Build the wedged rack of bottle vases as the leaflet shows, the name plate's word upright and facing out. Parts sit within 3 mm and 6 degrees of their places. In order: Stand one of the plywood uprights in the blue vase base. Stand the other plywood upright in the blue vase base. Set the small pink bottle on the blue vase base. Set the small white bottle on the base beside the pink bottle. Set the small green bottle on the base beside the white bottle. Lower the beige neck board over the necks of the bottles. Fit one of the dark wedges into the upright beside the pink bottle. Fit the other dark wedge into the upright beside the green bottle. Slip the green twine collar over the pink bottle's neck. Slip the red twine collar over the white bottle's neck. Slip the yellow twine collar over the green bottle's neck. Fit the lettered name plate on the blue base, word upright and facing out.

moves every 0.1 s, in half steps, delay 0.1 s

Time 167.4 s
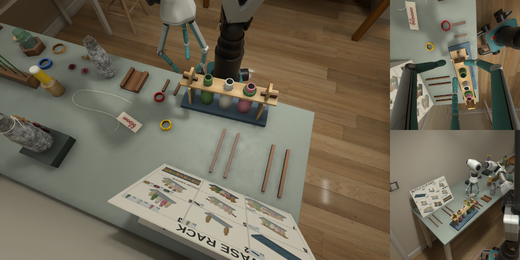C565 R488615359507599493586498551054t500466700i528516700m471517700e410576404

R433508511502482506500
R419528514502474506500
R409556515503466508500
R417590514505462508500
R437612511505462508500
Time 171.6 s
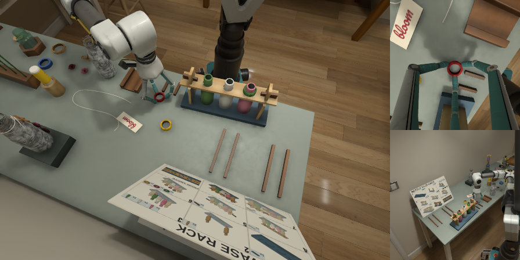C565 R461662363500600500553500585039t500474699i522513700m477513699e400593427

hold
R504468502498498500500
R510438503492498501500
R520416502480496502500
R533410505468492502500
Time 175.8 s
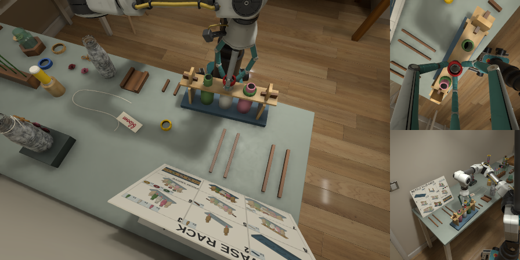C565 R524626352498600497528504596039t500474699i522513699m478513699e439567371

R502522502
R502518502m503499500
R502512502
hold
hold
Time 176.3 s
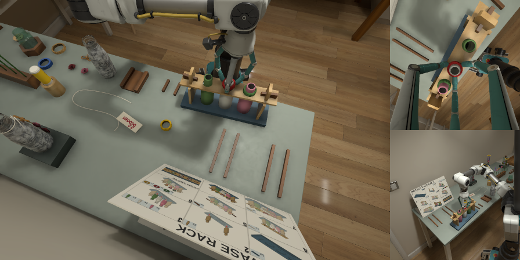C565 R524631352497600498528503596039t500474699i522513699m477513699e439569370

hold
hold
R502500502
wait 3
Rt500501500i499499500m501499500
Rt500499500i500500501m500499500
Ri501501500m499501500
Rt500498500i501501500m499501500
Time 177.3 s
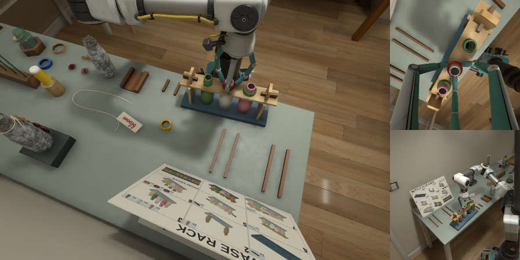C565 R524631352497600498528503596040t500473699i523513700m477513700e439570370

Rt500498500i502501500m498502500
Rt500496500i503502500m497502500
Rt500496500i504502500m496502500
hold
Ri502501500
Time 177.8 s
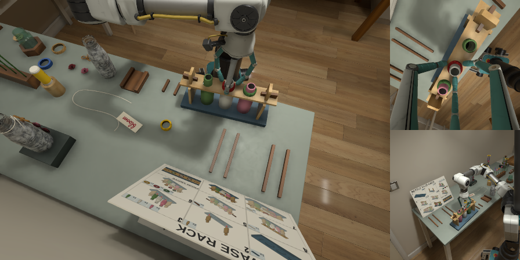C565 R524631352497600498528503596050t500468699i526516700m473516700e439570370

hold
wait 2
R500466504
R496436502498500500500t500499500i501500500m499501500
R473422494486500499500
R445432484474500500500
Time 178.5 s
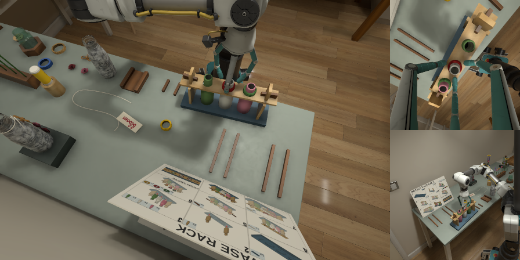C565 R523625352497600497528504596053t500467699i528516700m471516700e438566372

R412454477464498499500
R391474470460498497500e397520598
R381500465462498497500
R383520465468500498500
R405538469480500500500
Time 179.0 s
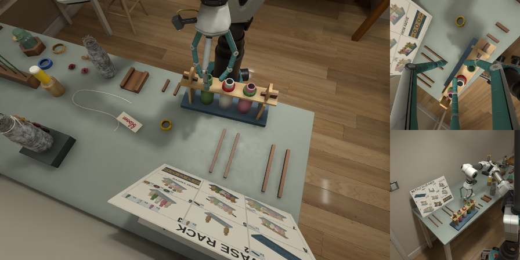C565 R502618344500596471528528592053t500467699i528516700m471517700e418571392

R432546475
R452550482
R459550485502500502500
R459550485506500502500
R459550483512500501500
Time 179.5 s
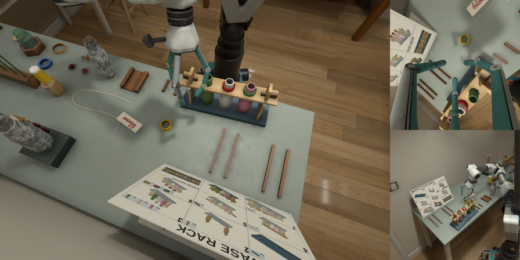C565 R488629338500594466528533590054t500467699i528516700m471517700e410580402

R460552481516500501500
R458554481518500501500
R450564476526500500500
R444574472536500499500e503516490
R444574470538500501500
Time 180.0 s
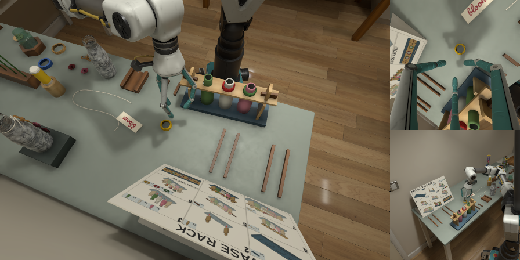C565 R478642334500598481528519594054t500467699i528516700m471517700e409585402

R452562476534500501500
R471538486522500500500
R488516495
hold
hold
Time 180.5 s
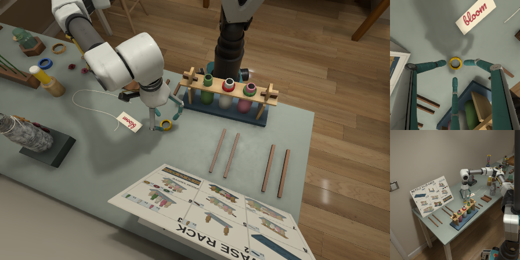C565 R470653331500600500528500596054t500467699i528516700m471517700e411587398

hold
hold
hold
R500516504500502502500
R498536504
R498548504
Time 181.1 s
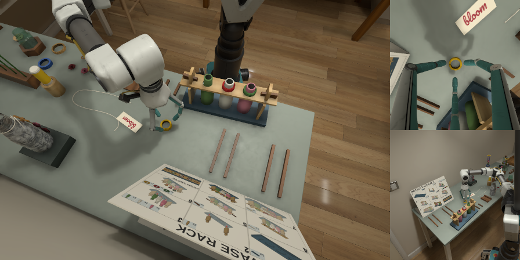C565 R469655332500600500528500596054t500467699i528516700m471517700e411587398

R500546504
R502530504498500500500
hold
hold
R502498502t500503500i498499500m503498500
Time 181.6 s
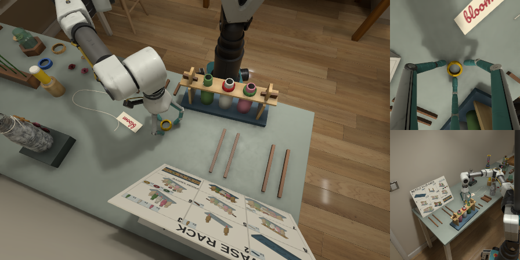C565 R469662332499600500529501596053t500467699i528516700m471517700e410589399

Rt500502499i497498499m503498499
Rt500502499m503498499
Rt500502500i497498500m503499500
Ri498499500m502499500
Rt500503501i499499501
Rt500501500i498499500m502498500
Rt500501500i499500500m501499500
Rt500502500i497499500m502499500
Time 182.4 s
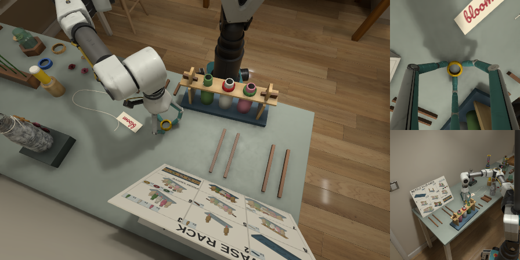C565 R469662332499600500529501596042t500472699i523513699m477513699e410589399

Ri499499500
Rt500504500i496498500m504498500
Rt500501500i498499500m501500500
Rt500501499i497498499m502499499
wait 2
Rt500502500i498499500m502499500
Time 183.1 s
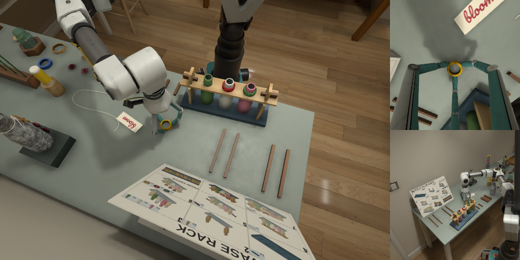C565 R469662332499600500529501596039t500474699i522513700m477513699e410589399

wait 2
Ri498499499
R504482504
R506454506
R517426513498502500500t500501500
R532406524494502502500
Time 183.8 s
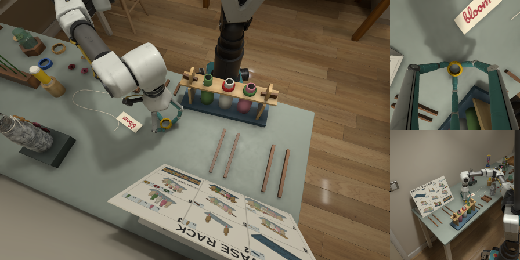C565 R470656332500600499529501596039t500474699i522513699m477513699e411588399

R545398533492504505500e506464496
R553396538492504505500
R555396540492504505500
R555398542492504503500
R555398542492504503500
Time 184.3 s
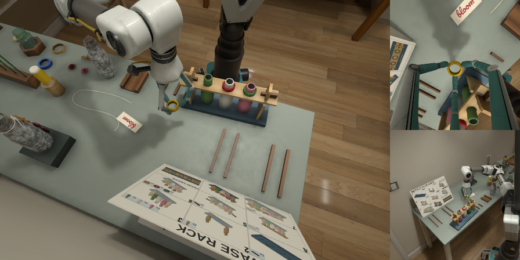C565 R480634339497600493531508595039t500474699i522513699m478513699e413580396

R560402544492506503500
R568418551490504505500
R583444558490504505500e532456469
R591470565492504505500e539454465
R596486569492506503500e545458460
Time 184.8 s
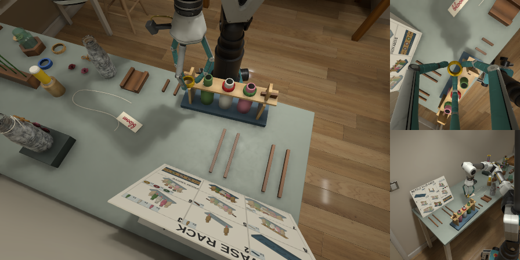C565 R495619350493599486534516593039t500474699i522513699m478513699e420569389

R583504560494504502500
R560520546496502502500
R534526527
R515518513
R506508506500500498500
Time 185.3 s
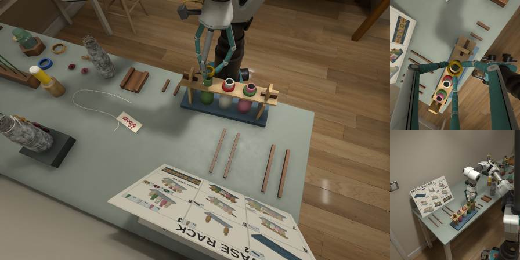C565 R507622359491598483536519591039t500474699i522513699m478513699e427565382

hold
hold
hold
Rm501498500
hold
hold
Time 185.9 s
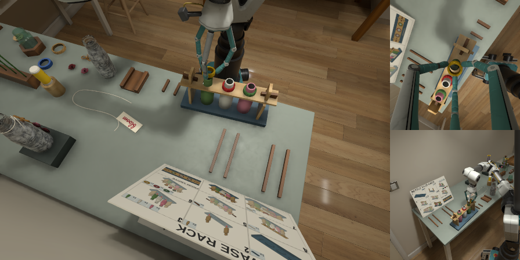C565 R507622359492598483536519591039t500474699i522513699m477512699e427566383

R502502500498500502500i499499500m502499499
R504508500498500504500
R504510500m502500499
R504508500
R502504500
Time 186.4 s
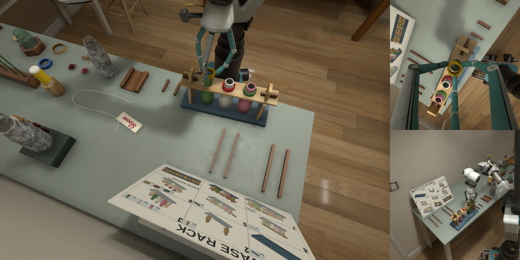C565 R508624358490598482536520591039t500474699i522513699m478513699e428566382

R500502498502500500500m501499500
R500502494510500497500
R497502492517500493500
R497504492521502490500
R500506496521500490500
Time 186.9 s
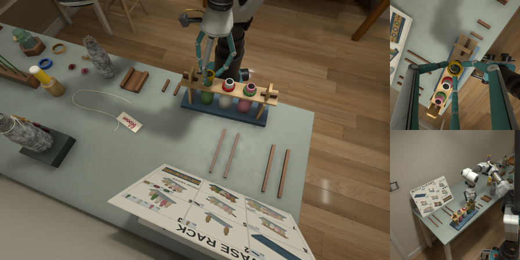C565 R507625357493599489536513592039t500474699i522513699m478513699e427569382

R502512498516500495500
R502516500510500497500
R502522500
R502522502
R502522502
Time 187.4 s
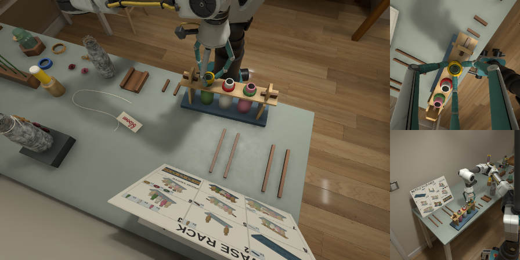C565 R507629357496600498537503593039t500474699i522513699m478513699e426572381

R502518502
R500512502
hold
hold
hold
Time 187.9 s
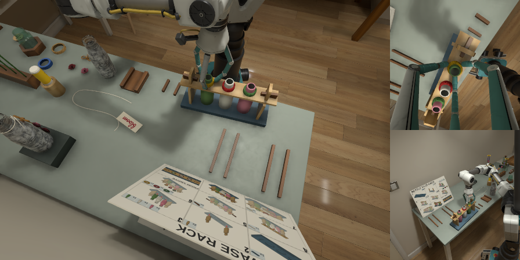C565 R507632357496600498537503593039t500474699i522513699m478513699e426573381

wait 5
Rt500501500
Rt500501500i499500500m500500501
Rt500499500i501501500m499501500
Rt500498500i502501500m498501500
Rt500497500i503501500
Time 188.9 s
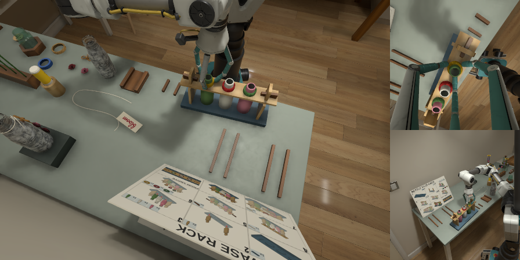C565 R507632357496600498537503593041t500473700i523514699m476513699e426573381

Rt500495500i505502500m496502500
Ri504502500
Rm497502500
hold
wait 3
R502476504
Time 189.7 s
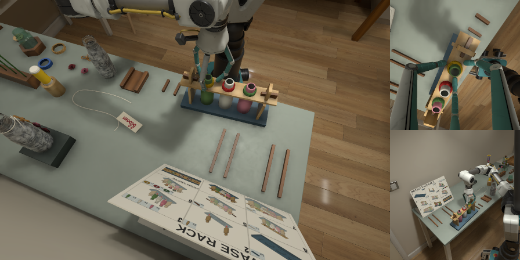C565 R507632357496600498537503593052t500468700i528516699m472516699e426573381

R502454504
R504440502e502474506
R504444502
R502462502
R502480502
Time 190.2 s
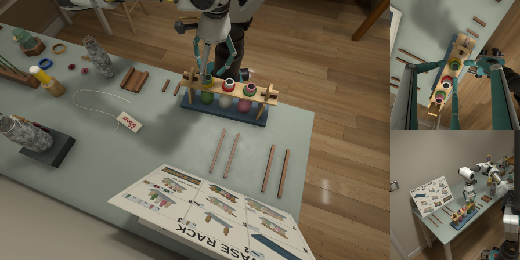C565 R507622357496600498537503593052t500468700i528516699m472516699e427569382

hold
hold
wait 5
R502500502e494498506
Re495494508
Re495492510
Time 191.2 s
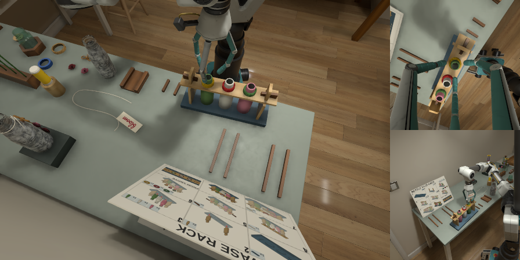C565 R507622357496600498537503593052t500468700i528516699m472516699e427568382

Re495490510
Re493486513
R502500502e493484513
Re493484513
Re495486510
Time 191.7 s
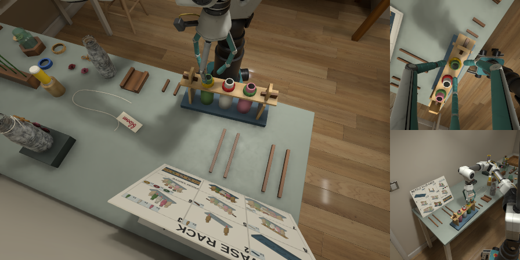C565 R507622357496600498537503593052t500468700i528516699m472516699e427564384

Re495486510
Re495484510
Re495480512
Re493480513
Re493484511
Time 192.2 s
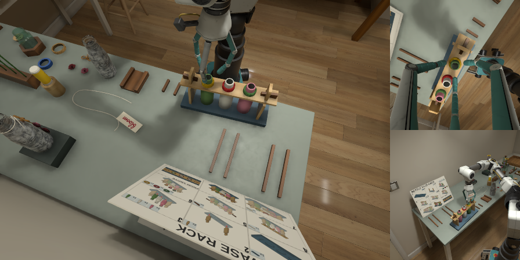C565 R507622357496600498537503593052t500468700i528516699m472516699e427559386

Re493484511
Re493484511
R502498504500500500500e493486509
Re495484508
Re495476510
